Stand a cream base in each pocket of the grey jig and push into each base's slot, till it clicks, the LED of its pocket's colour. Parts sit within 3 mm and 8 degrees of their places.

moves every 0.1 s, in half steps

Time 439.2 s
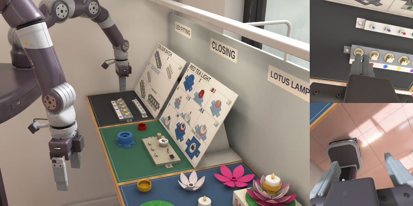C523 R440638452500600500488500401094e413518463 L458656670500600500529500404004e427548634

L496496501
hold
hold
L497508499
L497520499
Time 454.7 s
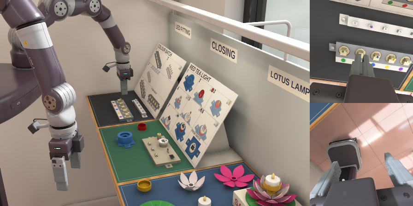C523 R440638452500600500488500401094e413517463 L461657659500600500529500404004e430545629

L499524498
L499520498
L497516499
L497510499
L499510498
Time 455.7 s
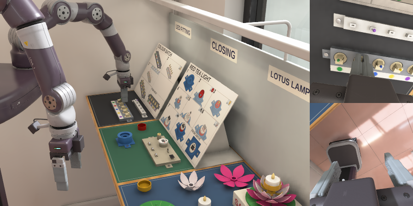C523 R440638452500600500488500401094e413517463 L461667659500600500529500404004e432554630

hold
L499502498
hold
hold
L499496498
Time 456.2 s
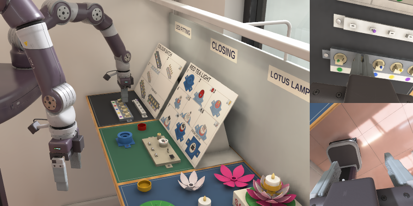C523 R440638452500600500488500401094e413518463 L461667659500600500529500404004e432554630

L497492499
hold
hold
L499496498
hold
hold
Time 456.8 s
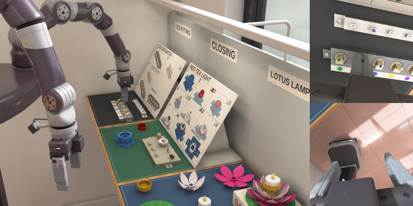C523 R440638452500600500488500401094e413517463 L461666659500600500529500404004e432553630

hold
L497500499
L497504499
hold
L499500498500500500512
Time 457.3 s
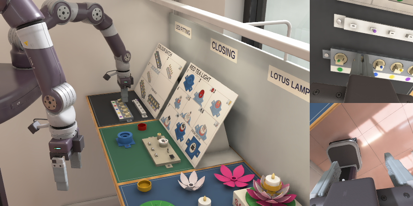C523 R440638452500600500488500401094e413517463 L461667660500600500529500404004e432554630

hold
hold
hold
L498494497
L498484497
L503474501500500500508
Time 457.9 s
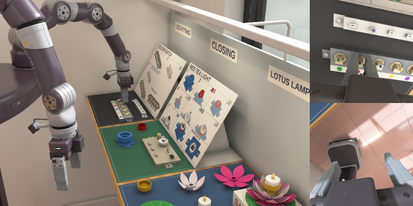C523 R440638452500600500488500401094e413517463 L461666659500600500529500404016e432553630

L527472504
L552478505
L567488510
L568498511
L549504508502500499500
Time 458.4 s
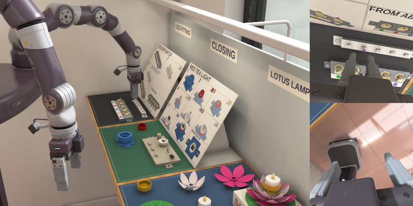C523 R440638452500600500488500401094e413518463 L476662662500600499529499404024e437558628

L528508505
L511504502
hold
hold
hold
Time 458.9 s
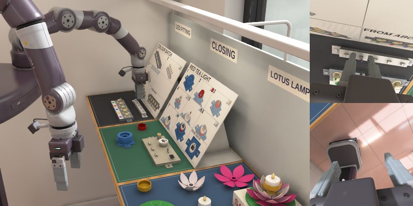C523 R440638452500600500488500401094e413517463 L480663662500600500529500404024e439562628

L499506498500500500490
L499512496
L498512497
L499508498
hold
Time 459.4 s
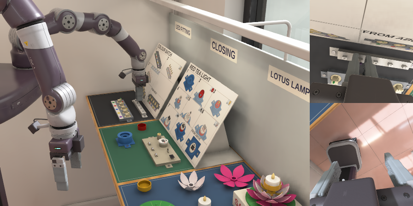C523 R440638452500600500488500401094e413517463 L480666662500600500529500404014e439565628

hold
L497496499500500500486
hold
hold
hold
L499496498
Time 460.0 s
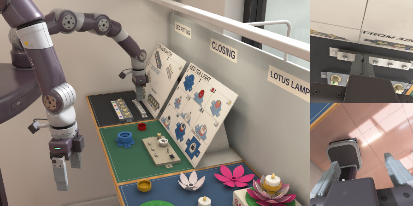C523 R440638452500600500488500401094e413517463 L480666662500600500529500404004e439565628

L499484498
L497470499
L496462498
L495458493
L493464476
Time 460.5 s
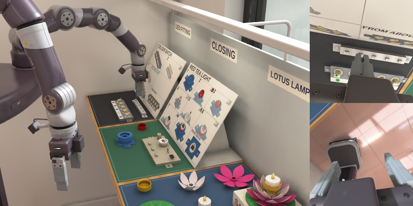C523 R440638452500600500488500401094e413517463 L480659662500600500529500404004e438558627

L487474453
L481486430500500500500
L478492415
L477494409
L475496410
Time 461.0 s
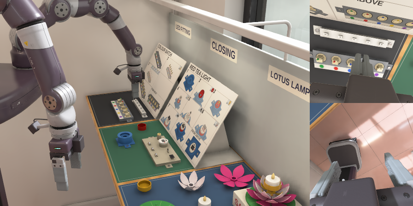C523 R440638452500600500488500401094e413517463 L475655643501600501529501404004e439544618

L476498419
L480498431
L485500450
L490500468
L495498486
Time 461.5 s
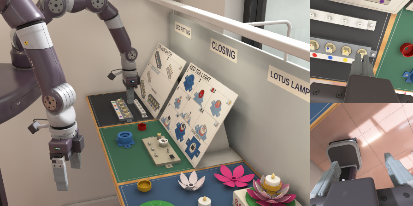C523 R440638451500600500488500401094e413517463 L471655627500600500529500404004e440539610

hold
hold
L499510498
L499522496500498500500
L501526497
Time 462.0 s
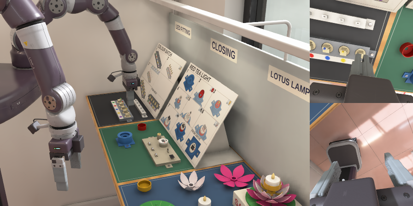C523 R440638452500600500488500401094e413517463 L471658626500600500529500404004e440541610

L500522500
L497516499
L497510499
L497508499
L497510499
